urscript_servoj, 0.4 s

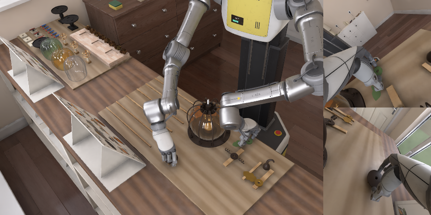R joints 59 6 -36 46 55 -55 -28, 791 32 804, 3 1 -100, 53 85 3, 34, tips 14 16 126, 16 84 128, 7 47 73, -11 44 64. L joints 69 48 -90 97 106 -91 -134, 513 252 796, -1 1 -100, 97 -25 -1, 19, tips 16 -26 122, 17 -76 123, 7 -47 80, -11 -43 71. Torso joints 738. Base. Camera 1386 620 1903, -51 -51 -69, -63 77 -10
servoj([1.0246, 0.1017, -0.6244, 0.8040, 0.9654, -0.9657, -0.4897]) # right
rq_move(172) # right
set_thumb([0.014, 0.016, 0.126]) # right
set_index([0.016, 0.084, 0.128]) # right
set_middle([0.007, 0.047, 0.073]) # right
set_ring([-0.011, 0.044, 0.064]) # right
servoj([1.2066, 0.8325, -1.5758, 1.6962, 1.8420, -1.5925, -2.3366]) # left
rq_move(208) # left
set_thumb([0.016, -0.026, 0.122]) # left
set_index([0.017, -0.076, 0.123]) # left
set_middle([0.007, -0.047, 0.080]) # left
set_ring([-0.011, -0.043, 0.071]) # left
set_torso([0.738])
set_base([0.000, 0.000, 0.0000])

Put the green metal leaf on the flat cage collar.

servoj([1.0170, 0.1763, -0.5924, 1.0435, 1.0169, -1.1567, -0.4860]) # right
rq_move(207) # right
set_thumb([0.014, 0.032, 0.125]) # right
set_index([0.018, 0.069, 0.124]) # right
set_middle([0.007, 0.048, 0.068]) # right
set_ring([-0.011, 0.046, 0.060]) # right
servoj([1.2057, 0.8331, -1.5762, 1.6970, 1.8398, -1.5904, -2.3366]) # left
rq_move(209) # left
set_thumb([0.015, -0.026, 0.122]) # left
set_ring([-0.011, -0.043, 0.070]) # left
set_base([0.000, 0.000, -0.0003])
